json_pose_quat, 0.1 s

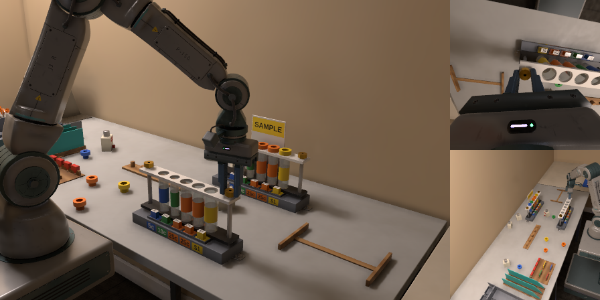R 375 -292 166, 0 0 -100, -20 98 0, 23. Base. Camera -361 -819 582, 76 56 -33, 60 -80 2
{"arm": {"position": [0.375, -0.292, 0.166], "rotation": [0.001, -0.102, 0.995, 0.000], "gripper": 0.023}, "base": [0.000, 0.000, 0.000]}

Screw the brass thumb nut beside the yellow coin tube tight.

{"arm": {"position": [0.374, -0.293, 0.166], "rotation": [0.001, 0.122, 0.993, 0.000], "gripper": 0.013}}
